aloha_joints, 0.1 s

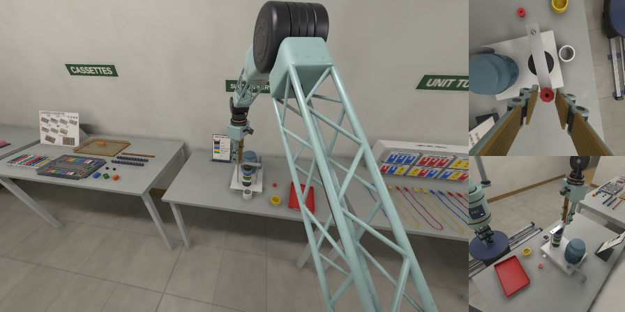R joints -22 45 83 0 52 132, 859 330 247, 0 0 -100, -94 35 0, 38. Torso joints 148. Camera 67 224 834, 80 13 -58, 16 -99 0
[-0.380, 0.792, 1.444, -0.001, 0.905, 2.306, 0.22, 0.148]

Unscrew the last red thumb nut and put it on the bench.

[-0.380, 0.792, 1.444, -0.001, 0.905, 2.345, 0.22, 0.148]
